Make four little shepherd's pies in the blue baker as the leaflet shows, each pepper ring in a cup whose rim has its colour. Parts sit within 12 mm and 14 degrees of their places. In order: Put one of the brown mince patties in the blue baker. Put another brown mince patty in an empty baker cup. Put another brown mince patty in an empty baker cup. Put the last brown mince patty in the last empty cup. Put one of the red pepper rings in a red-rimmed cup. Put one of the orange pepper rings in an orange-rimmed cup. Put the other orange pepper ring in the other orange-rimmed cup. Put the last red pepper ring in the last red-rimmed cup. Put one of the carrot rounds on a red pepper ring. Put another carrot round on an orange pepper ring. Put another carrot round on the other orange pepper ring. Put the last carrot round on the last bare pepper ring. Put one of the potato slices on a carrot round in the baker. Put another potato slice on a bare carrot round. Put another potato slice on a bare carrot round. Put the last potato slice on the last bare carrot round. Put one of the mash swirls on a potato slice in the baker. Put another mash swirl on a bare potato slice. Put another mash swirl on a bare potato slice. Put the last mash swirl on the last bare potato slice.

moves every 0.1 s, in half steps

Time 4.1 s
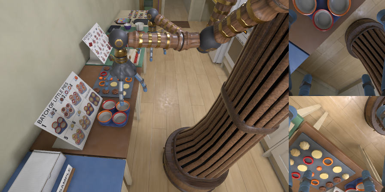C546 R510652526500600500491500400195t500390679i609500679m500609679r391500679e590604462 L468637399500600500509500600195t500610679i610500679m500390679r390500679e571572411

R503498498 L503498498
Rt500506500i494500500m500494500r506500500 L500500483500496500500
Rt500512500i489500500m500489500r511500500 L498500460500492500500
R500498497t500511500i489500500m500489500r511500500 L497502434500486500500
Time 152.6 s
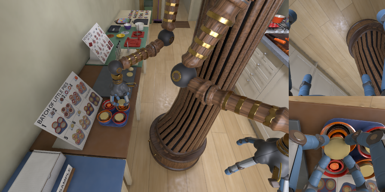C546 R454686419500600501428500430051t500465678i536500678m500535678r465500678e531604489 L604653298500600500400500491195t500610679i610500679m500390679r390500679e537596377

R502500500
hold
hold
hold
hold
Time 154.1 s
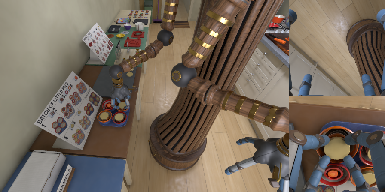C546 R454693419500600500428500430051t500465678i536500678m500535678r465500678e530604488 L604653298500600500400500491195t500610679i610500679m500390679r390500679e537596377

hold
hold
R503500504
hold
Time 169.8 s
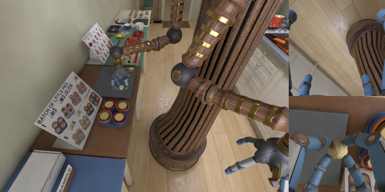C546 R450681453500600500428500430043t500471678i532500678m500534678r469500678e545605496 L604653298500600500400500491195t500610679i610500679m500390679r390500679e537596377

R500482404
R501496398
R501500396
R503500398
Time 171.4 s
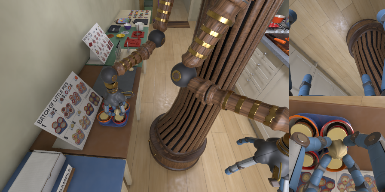C546 R451679394500600500428500430042t500471678i532500678m500533678r469500678e515600476 L604653298500600500400500491195t500610679i610500679m500390679r390500679e537596377

R507540505
R507546505
R503540504
R501530504
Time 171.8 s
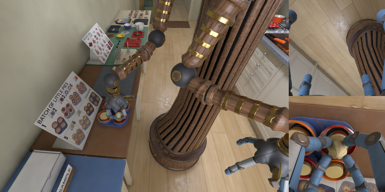C546 R452689394500600500428501430042t500471678i532500678m500533678r469500678e515600475 L604653298500600500400500491195t500610679i610500679m500390679r390500679e537596377

R501520504
hold
hold
R500498502
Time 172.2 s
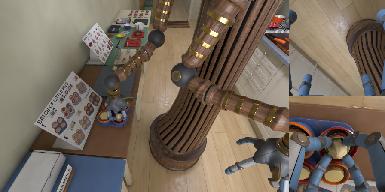C546 R452692394500600500428500430042t500471678i532500678m500533678r469500678e514600475 L604653298500600500400500491195t500610679i610500679m500390679r390500679e537596377

hold
Rt500502499i496499499m501496498r502500499
Rt500501500i499500500m500499500r501500500
R502496502t500499500i501500500m500501500r499500500
R502492502t500499500i501500500m500502500
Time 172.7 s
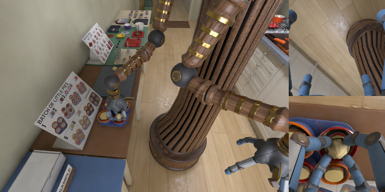C546 R452691394500600500428500430044t500470679i532500679m500533678r468500678e514600475 L604653298500600500400500491195t500610679i610500679m500390679r390500679e537596377

R501490504t500498500i502500500m500502500r498500500
R501486504t500497500i502500500m500503500r497500500
R500480502t500493500i506500500m500506500r494500500
R501466504t500491500i507500500m500507500r493500500
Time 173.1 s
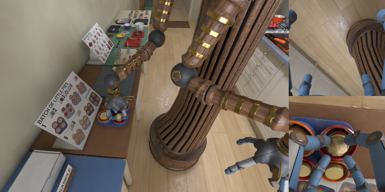C546 R452689394500600500428500430049t500468679i534500678m500536678r466500678e515600475 L604653298500600500400500491195t500610679i610500679m500390679r390500679e537596377

R500454510m500504500
R493458538t500496500
R487470570r498500500
R483484595
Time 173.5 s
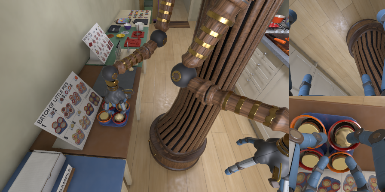C546 R450680402500600500428500430062t500459679i541500679m500541678r460500678e519602480 L604653298500600500400500491195t500610679i610500679m500390679r390500679e537596377

R481494605
R482500607
R480502608
R479500606
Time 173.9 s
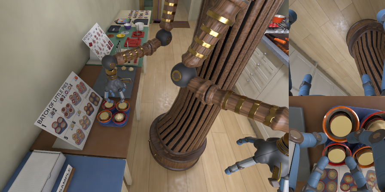C546 R445679425500600499428500430062t500459679i541500679m500541678r459500678e528604488 L604653298500600500400500491195t500610679i610500679m500390679r390500679e537596377

R479500606
R480500608
R482500607
R479500606
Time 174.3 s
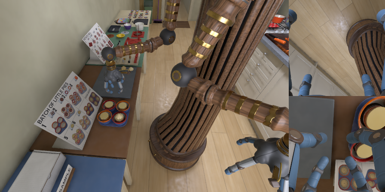C546 R441679448500600499429500430062t500459679i541500679m500541678r459500678e535605493 L604653298500600500400500491195t500610679i610500679m500390679r390500679e537596377

R479500606
R479500606
R481500605
R479498606
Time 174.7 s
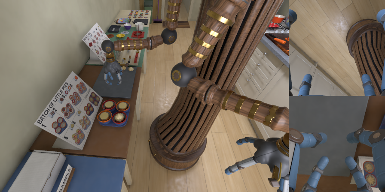C546 R436679471500600499429500430062t500459679i541500679m500541678r459500678e537605495 L604653298500600500400500491195t500610679i610500679m500390679r390500679e537596377

R479498606
R479500604
R481500605
R481498605
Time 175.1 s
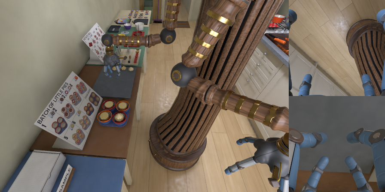C546 R431679495500600499429500430062t500459679i541500679m500541678r459500678e535605496 L604653298500600500400500491195t500610679i610500679m500390679r390500679e537596377

R479498604
R479500604
R481502605
R481510603
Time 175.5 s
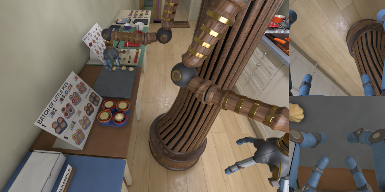C546 R426680518500600499429500430062t500459679i541500679m500541678r459500678e528604498 L604653298500600500400500491195t500610679i610500679m500390679r390500679e537596377

R480520601
R483530593
R485534580
R489532561
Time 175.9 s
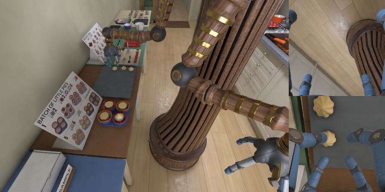C546 R422686538501600499429500430062t500459679i541500679m500541678r459500678e518603501 L603653298500600500400500491195t500610679i610500679m500390679r390500679e537596377

R494526542
R497514519
hold
R502496500
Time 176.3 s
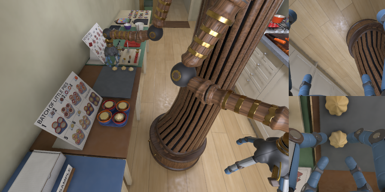C546 R421690544500600500428500430062t500459679i541500679m500541678r459500678e514602502 L603653298500600500400500491195t500610679i610500679m500390679r390500679e537596377

R502498500
R502502500
R501520496
R500538492
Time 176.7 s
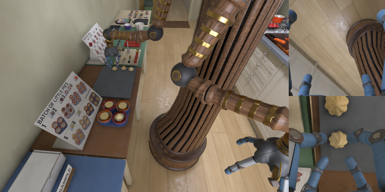C546 R421692544500600500428500430062t500459679i541500679m500541678r459500678e514602502 L604653298500600500400500491195t500610679i610500679m500390679r390500679e537596377

R501542494
R504538497
R504526499
R502514502
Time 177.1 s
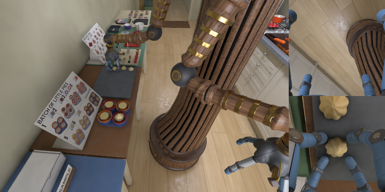C546 R421700543500600500428500430062t500459679i541500679m500541678r459500678e513601503 L603653298500600500400500491195t500610679i610500679m500390679r390500679e537596377

R502506502
Rm500500501r499500501
hold
Ri501500501m500501501
Rt500502501i498500501m500498501r501500501
Rt500504500i496500500m500496500r504501500
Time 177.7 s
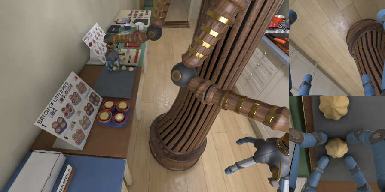C546 R421701543500600500428500430061t500459679i541500679m500540679r460500679e512601503 L604653298500600500400500491195t500610679i610500679m500390679r390500679e537596377

Rt500505500i495500500m500495500
Rt500506500i495500500m500495500r505500500
Rt500505500i495500500m500495500r505500500
Rt500505500i495500500m500495500
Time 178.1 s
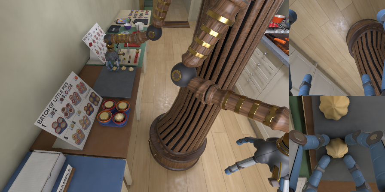C546 R421701543500600500428500430050t500466679i535500679m500535679r464500679e512601503 L604653298500600500400500491195t500610679i610500679m500390679r390500679e537596377

Rt500505500i495500500m500495500r505500500
Rt500501500i495500500m500499500r505500500
R502504500i501500500r505500500
Rt500504498i496500498m500495498r503500498
R502502500t500506498i493500497m500493497r505500497
R502492500
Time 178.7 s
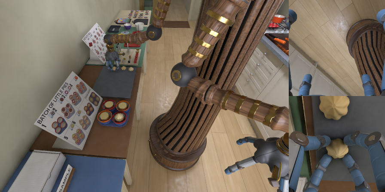C546 R421701543500600500428500430045t500468679i533500679m500533679r468500679e512601503 L603653298500600500400500491195t500610679i610500679m500390679r390500679e537596377

R502478500
R502454500
R504434497
R504416491
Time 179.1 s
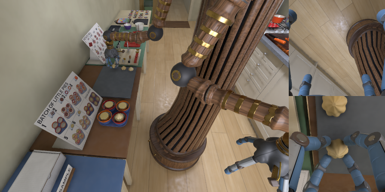C546 R421694543500600500428500430043t500469679i533500679m500532678r468500678e515602502 L603653298500600500400500491195t500610679i610500679m500390679r390500679e537596377

R502412477
R503438442
R504472412
R505492397
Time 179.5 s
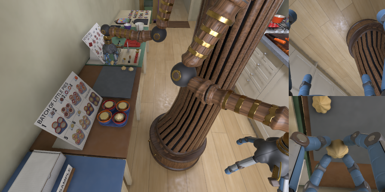C546 R421679531500600501428500430043t500469679i532500679m500532678r469500678e521603500 L604653298500600500400500491195t500610679i610500679m500390679r390500679e537596377

R506498393
R506500393
R505500395
R505500395
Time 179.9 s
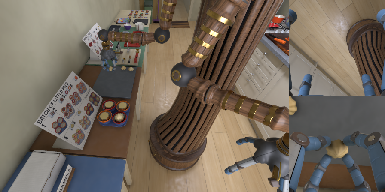C546 R422678508500600501428501430042t500470679i532500679m500532678r469500678e526604497 L603653298500600500400500491195t500610679i610500679m500390679r390500679e537596377

R505500395
R505500395
R505500397
R505500397
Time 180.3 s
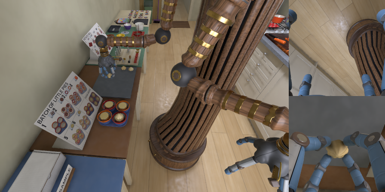C546 R423679484500600501428501430042t500470679i532500679m500532678r469500678e526604494 L604653298500600500400500491195t500610679i610500679m500390679r390500679e537596377

R507498395
R507498395
R505500397m501495499
R503500398
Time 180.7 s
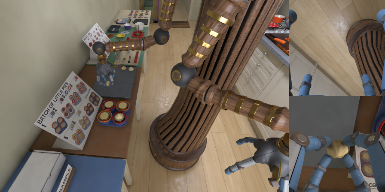C546 R424679461500600501428501430042t500470679i532500679m500531678r469500678e523603491 L604653298500600500400500491195t500610679i610500679m500390679r390500679e537596377

R505498397
R505498397
R505500397
R505498397
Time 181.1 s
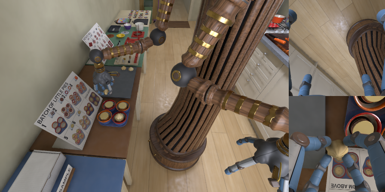C546 R424679437500600501428501430042t500470679i532500679m500531679r469500678e516602485 L604653298500600500400500491195t500610679i610500679m500390679r390500679e537596377

R505498397
R505498397e455484466
R505498399
R505498406
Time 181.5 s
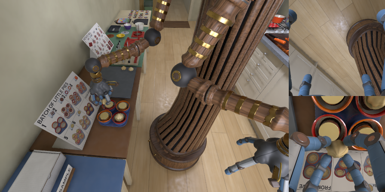C546 R425679414500600501428501430042t500470679i532500679m500531679r469500678e507598477 L604653298500600500400500491195t500610679i610500679m500390679r390500679e537596377

R504498412
R503498432
R503498453
R501496475
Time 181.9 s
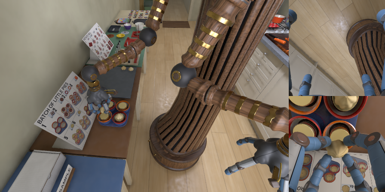C546 R426680397500600501428501430041t500470679i532500679m500531679r469500678e501594469 L604653298500600500400500491195t500610679i610500679m500390679r390500679e537596377

R501496496
hold
hold
R501520504
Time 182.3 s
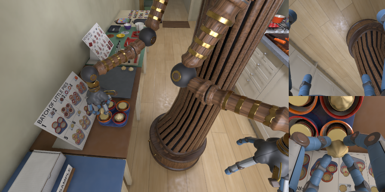C546 R426679397500600500428500430041t500470679i532500679m500531679r469500678e500594468 L604653298500600500400500491195t500610679i610500679m500390679r390500679e537596377

R499540506
R501544504
R500540502
R503530504
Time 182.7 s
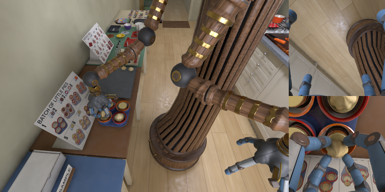C546 R425689397500600500428501430041t500470679i532500679m500531679r469500678e499593467 L604653298500600500400500491195t500610679i610500679m500390679r390500679e537596377

R503518504
R501508504
hold
hold
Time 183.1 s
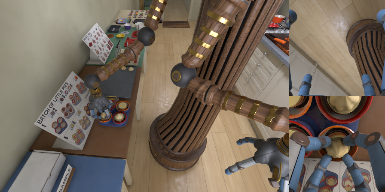C546 R425692397500600500428500430041t500470679i532500679m500531679r469500678e498593467 L604653298500600500400500491195t500610679i610500679m500390679r390500679e537596377

R502498502
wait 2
Rt500502499i497500499m501498499r502500499
R500496502t500499500i499500500m500499500r501500500
R500492502i501500500m500501500r499500500
R501490504t500498500i502500500m500502500r498500500
